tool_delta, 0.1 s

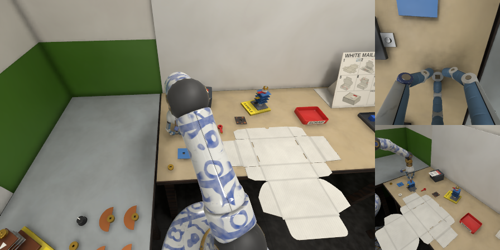R -54 675 587, 0 100 -1, -90 0 43, 22, tips 0 -18 148, 16 10 147, -17 10 147. Base. Head -15 47. Camera 690, 0 73 68, 100 0 0

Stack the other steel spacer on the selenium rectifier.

R500501502500500500483t500505497i492495496m508495496 B500500500
